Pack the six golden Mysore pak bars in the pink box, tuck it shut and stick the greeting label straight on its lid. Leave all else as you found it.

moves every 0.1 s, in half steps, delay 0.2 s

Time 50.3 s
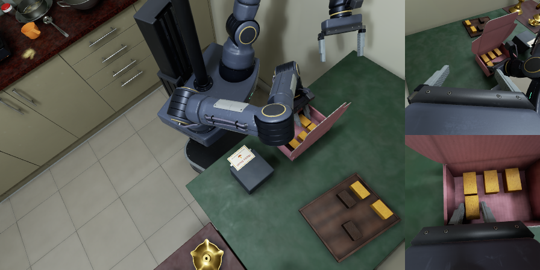C563 R562729365533584457420500440039e520646324 L589679397504564423400500495110e529597472

R490434504
R479426501500502500500e473460492
R457434472503506503500e453460465
R435452438507508504503e428462436
R420462413510510504500e403460419
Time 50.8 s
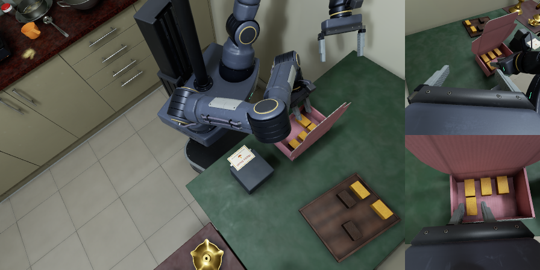C563 R559716365532584457420500440039e516639323 L589679397504564423400500495110e529597472

R416468406508512506500e389464418
R417472405510512507500e376468428
R417474405510512507500e360468437
R417474405510512507500e351470454
R417472405510512507503e341472470
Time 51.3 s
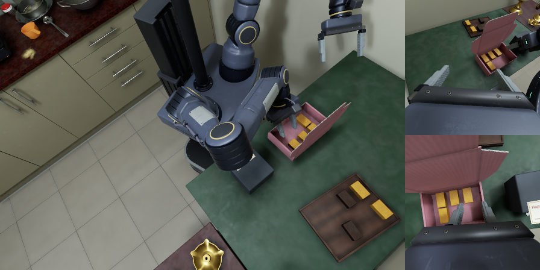C563 R539706343524589462415501448042e490629304 L589679397504564423400500495110e529597472

R426474402508510506500e345478485
R439476395508508506500e357486498
R470480385507504504500e391504496
R505486384506498503500e441524487
R539492388503492503500e486538474
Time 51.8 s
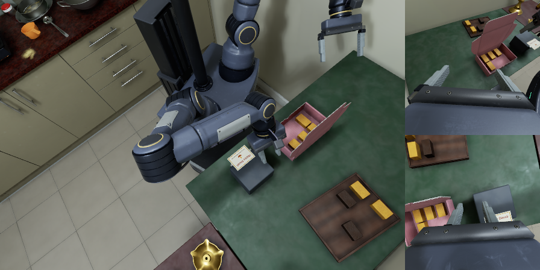C563 R521700316516593468410500455045e450622297 L588679397504564423400500495110e529597472

R563496393499488501500e521544467
R580502401497486500500e548550463
R590506417499488499500e566550468
R603514443499492499500e590550475
R614520474497494500500e608548485
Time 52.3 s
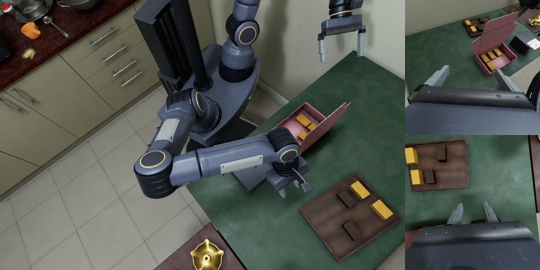C563 R535699288518594471415500448045e447632291 L589679397504564423400500495110e529597472

R620528504497498500500
R618532528499502499500
R619536544499506499500
R618534545499506499500
R615534545497506500500
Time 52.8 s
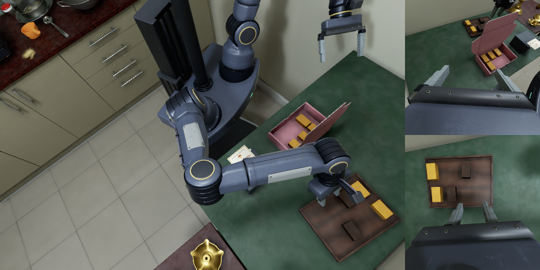C563 R565706285518594472416500446045e474644288 L589679397504564423400500495110e528597472

R605532543
R585526537499504499500
R556516524
R528508515
hold
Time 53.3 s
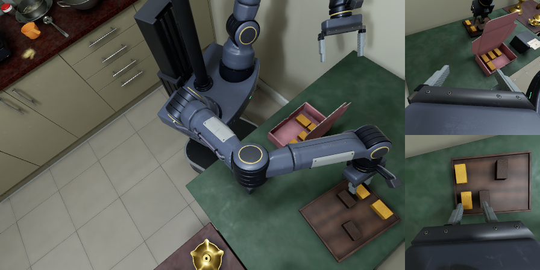C563 R591714295516594471413500450045e502653299 L589679397504564423400500495110e528597472

hold
hold
R499498501
hold
R500498503
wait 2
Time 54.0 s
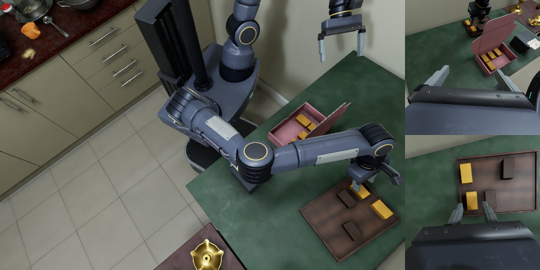C563 R593715296517594470413500450045e506655302 L589679397504564423400500495110e528597472

hold
R502512496
R506528492e508524500
R507538490e511532500
R506536492
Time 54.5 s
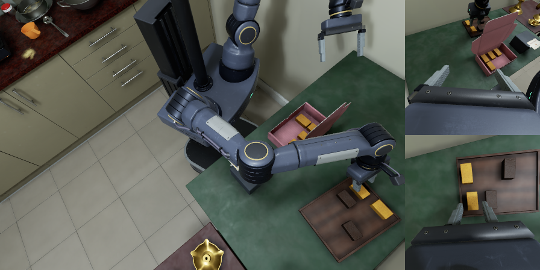C563 R594716296517594470413500450045e506655302 L589679397504564423400500495110e528597472

R503530494
R499528496
R499524499
R499522501
R499514501
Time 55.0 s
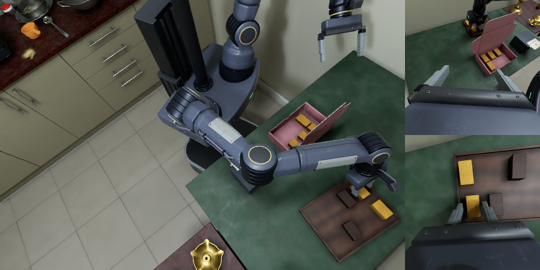C563 R595725294517594470413500450045e508661302 L589679397504564423400500495110e528597472

hold
hold
R497496500500502500497
hold
R497498500500500500500
hold
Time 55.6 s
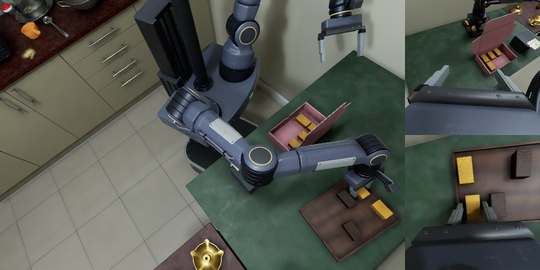C563 R595728294517594470413500451045e508663302 L589679397504564423400500495110e528597472

R497498500500500500497
hold
R500498500500500500497
hold
R499500501500500500497
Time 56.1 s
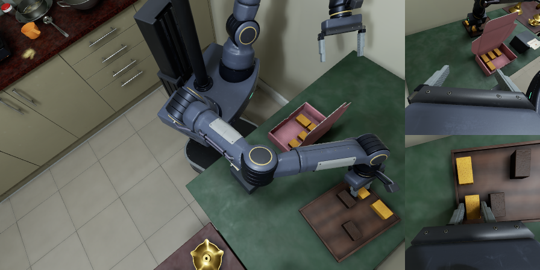C563 R595728294516594470413500451039e508663302 L589679397504564423400500495110e528597472

hold
R497498500500500500497
hold
R497498500500500500497
hold
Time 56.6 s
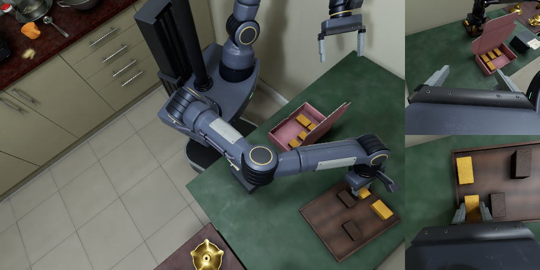C563 R595728294516594470413500451032e508663302 L589679397504564423400500495110e528597472

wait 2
R499476501
R497452500
R489430497
R473428495500498500500
R440432483
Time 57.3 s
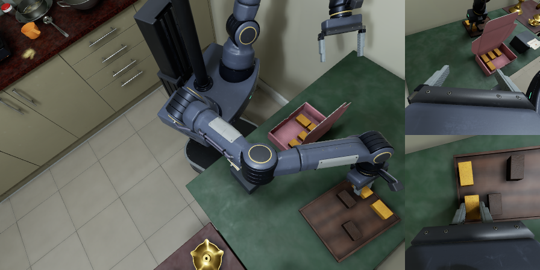C563 R595722294516594470413499451031e508660302 L589679397504564423400500495110e528597472

R409450474500496500500
R386460465500494500500e390460442
R382466466501494499500e384464451
R378466465500496500500e379462461
R376466469500496500500e378462473
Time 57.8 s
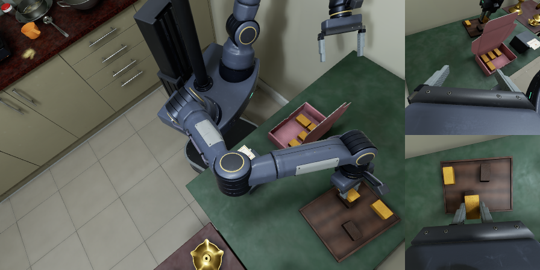C563 R576707288518594470415500448031e491649293 L589679397504564423400500495110e528597472

R380468482
R376472497
R382478530501504501500
R393486558501508501500e415454524
R403492584501512501500e433456528
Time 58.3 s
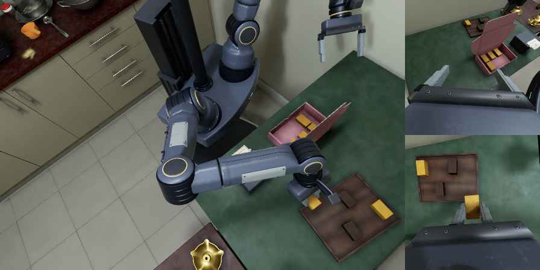C563 R544700283519594471416500446031e459638288 L588679397504564423400500495110e529597472

R416498597501514501500e455456532
R432502609501512501500e480456531
R451506613500510500500e508464526
R485514617500504500500e552480511
R519520618501496501500e596498499
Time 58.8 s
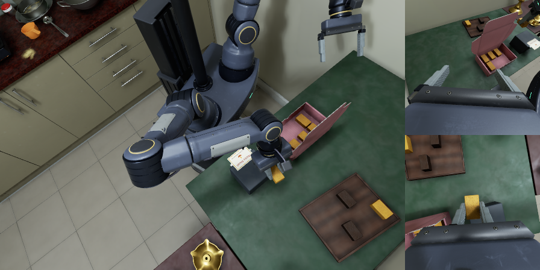C563 R522699307516594469411500454031e443625295 L588679397504564423400500495110e529597472

R550524616503490500500e632516496
R564526608503488500500e646526505
R573528605501486501500e650532517
R574526601500486500500e642534533
R573526599501486499500e631536544
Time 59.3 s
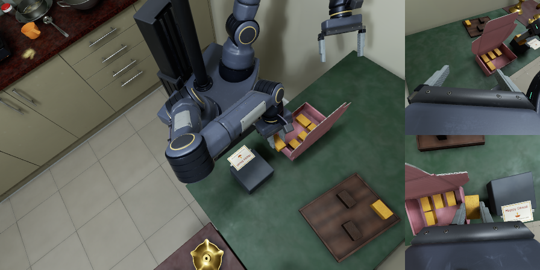C563 R531705336517594470414500450031e468625297 L589679397504564423400500495110e529597472

R569524595501486499500e616536549
R552520575500490500500
R536512552500492497500
R516506526
R504500507
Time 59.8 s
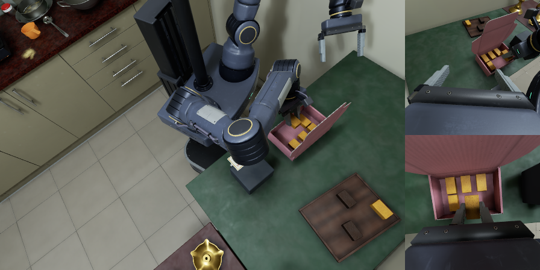C563 R548711359519594472419499441031e500634308 L589679397504564423400500495110e529597472

hold
hold
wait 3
R496498498
hold
hold
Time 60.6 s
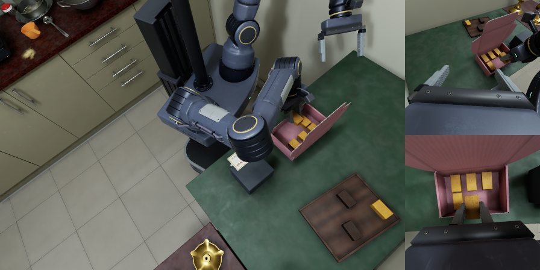C563 R550712360521594473420500440031e503634310 L589679397504564423400500495110e529597472

hold
R503520497
R507542493
R509552492500502500500
R507554493e521538496
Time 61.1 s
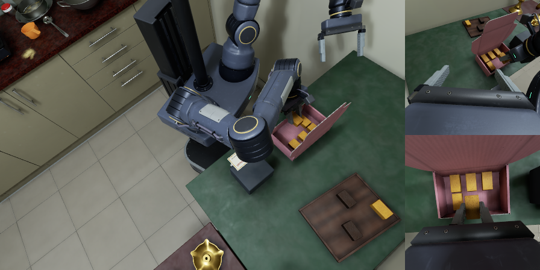C563 R550714360521594473420500439031e503635310 L589679397504564423400500495110e529597472

R504546496
R502538496500500500500
R500530497
R499526499500500500508
R499516499
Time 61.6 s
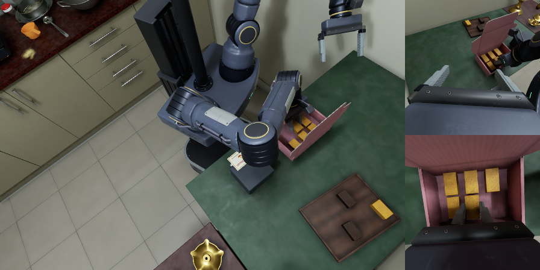C563 R552727358520594472420500440031e508643309 L589679397504564423400500495110e529597472

hold
hold
hold
hold
hold
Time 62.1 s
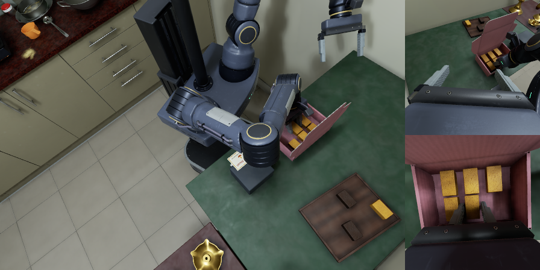C563 R552730358520594472420500440039e509645309 L589679397504564423400500495110e529597472

hold
R497478500
R496454501
R490432504e477464499
R479428501499502499500e469460496
R455436468494506497500e445454480
R435450432492510494503e419452464
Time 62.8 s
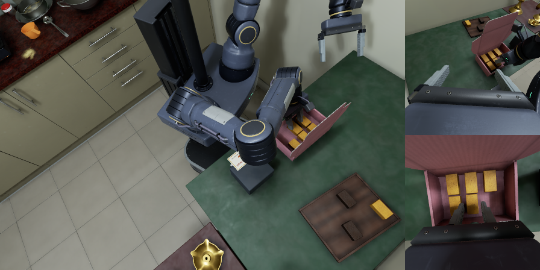C563 R551720359521594472420500440039e506640309 L589679397504564423400500495110e529597472

R423466405489512494500e396454455
R420474399489514494504e385456461
R420474399489514494500e376456472
R422474398489514494500e366454484
R425476395489512494500e359456500
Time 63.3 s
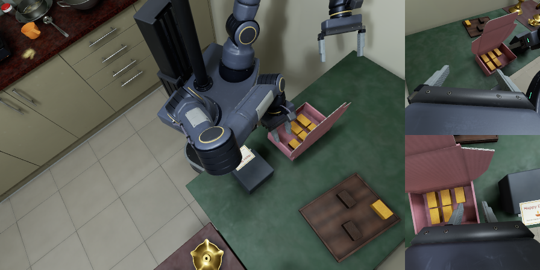C563 R534709339522590463414500448043e484628301 L589679397503564423400500495110e529597472

R435476391489510494500e358458517
R459478382489506494500e375472520
R491482378492502497503e412492512
R530490380494494497500e455516491
R558494390496488498500e491534470
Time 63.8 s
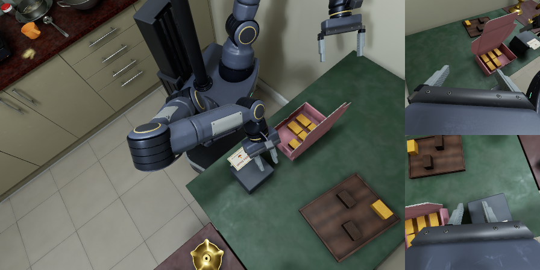C563 R519703310524585453410500455043e448617302 L588679397504564423400500495110e529597472

R574498398499486499500e518548458
R587502406500486500500e536556454
R599506424500490500500e562560455
R613510445499492499500e586562459
R624516470e607560470
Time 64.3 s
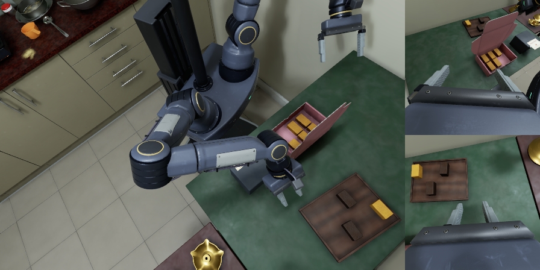C563 R536702282529584454415500447046e446626295 L589679397504564423400500495110e529597472

R626520493e619558486
R629522507500502500500e627556500
R628524513500504500500e628556513
R627524514499504499500
R628524516499504499500
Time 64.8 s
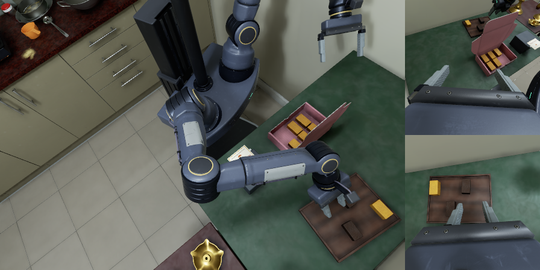C563 R568707276529584455416500445046e472641289 L589679397504564423400500495110e528597472

R627522517
R621522517500504500500
R594516515
R565512513
R534506509499500499500
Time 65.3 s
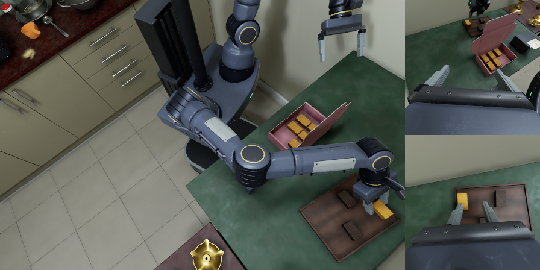C563 R600713278527584454414500449046e503654299 L589679397504564423400500495110e528597472

hold
hold
hold
hold
hold
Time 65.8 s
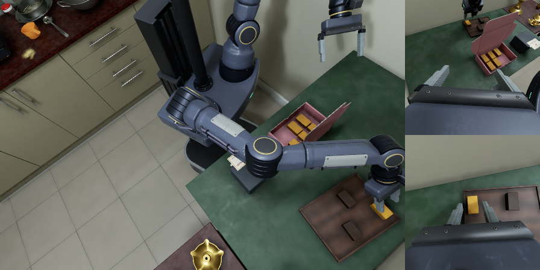C563 R606714279528584453414500449046e511658306 L589679397504564423400500495110e528597472

R498498504
hold
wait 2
R500514494
R504528490
R505538487
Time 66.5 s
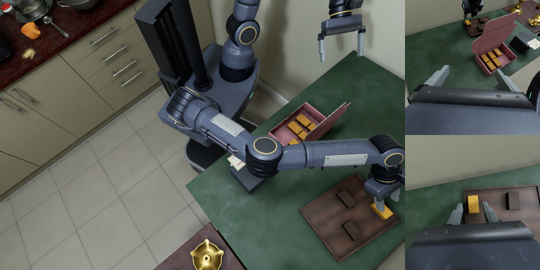C563 R606714280528584453414500449046e512658306 L589679397504564423400500495110e528597472

R503536492
R500534494
R500528497
R499522499
R499522501
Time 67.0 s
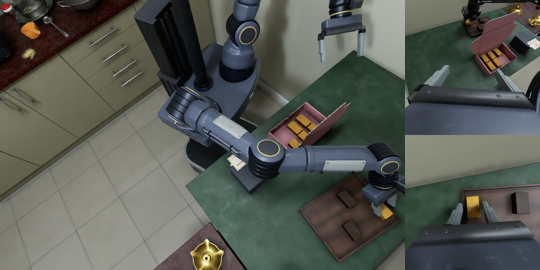C563 R608724277528584453414500449046e513664307 L589679397504564423400500495110e528597472

hold
R497504500
R497498500
R497498500500500500497
hold
hold
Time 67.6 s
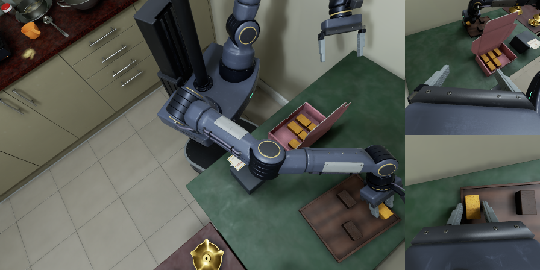C563 R608727277528584453414500449046e514666307 L589679397504564423400500495110e528597472

hold
R499498501500500500497
hold
R497498500500500500497
R497498500
R497498500500500500497
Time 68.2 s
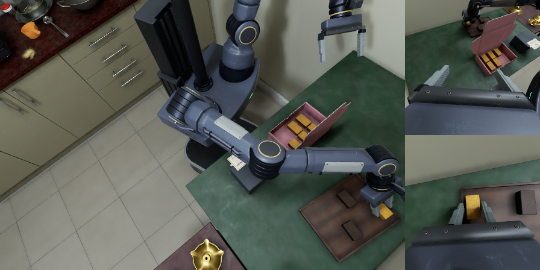C563 R608727277528584453414500449040e514666307 L589679397504564423400500495110e528597472

hold
R497498500499500499497
hold
R497498500500500500497
hold
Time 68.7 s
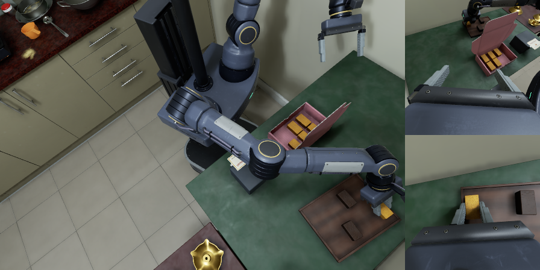C563 R608727277528584453414500449032e514666307 L589679397504564423400500495110e528597472

hold
hold
R499478501
R496456501
R489434500
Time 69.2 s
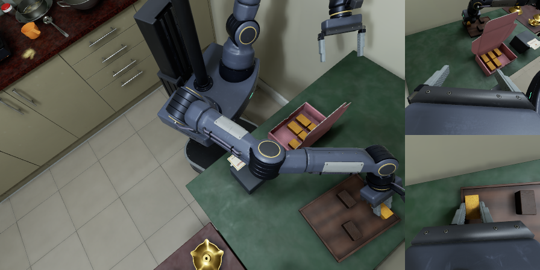C563 R608727277528584453414500449031e514666307 L589679397504564423400500495110e528597472

R476428501
R445438497500498500500
R411452497e415452440
R386464493500498500500e394450435
R381470495501496499500
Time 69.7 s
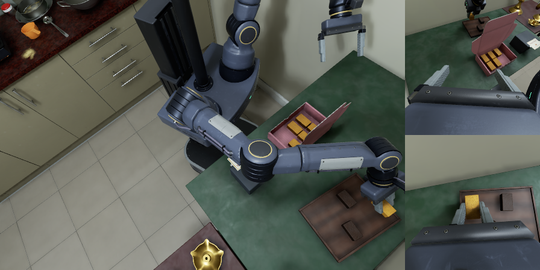C563 R600712277528584453415499448031e508656303 L589679397503564423400500495110e528597472

R378472494
R377474496501496501500
R376474497
R376474497501496501500e383452490
R380474504e385454502
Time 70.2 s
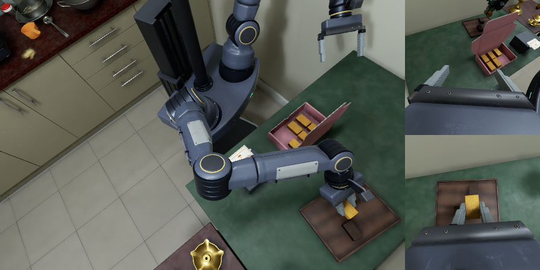C563 R570704276530584454416500445031e479642290 L589679397504564423400500495110e528597472

R381478514500500500500e392450517
R385482536500504500500e403444532
R391484557500508500500e418442542
R405490577501512501500e442444547
R416496589501514501500e461446549
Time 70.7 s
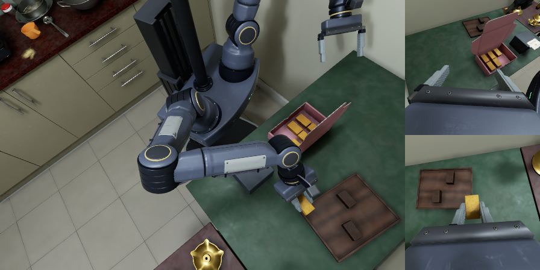C563 R539698280530583454416500445031e450628293 L588679397504564423400500495110e529597472

R424500597501514501500e476450548
R433504603501512501500e493456542
R455510612e524474522
R486516616e565496496
R520524616501496499500e611520474
